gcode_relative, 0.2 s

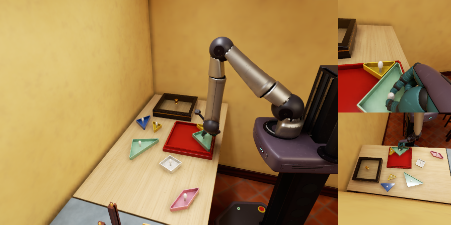R 343 -251 67, 35 -33 -88, -68 -73 1, 3, tips 16 34 124, 16 59 126, 7 45 62, -10 43 56, -22 42 50. Base. Camera 479 767 834, 6 -85 -52, -100 -6 -2

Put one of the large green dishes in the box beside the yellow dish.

G91 G1 X-0.5 Y-0.1 Z-0.1 A0.0 B0.0 C0.0 S2.7
M100 (thumb) -1.1 -8.2 2.0
M100 (index) -1.0 8.9 2.9
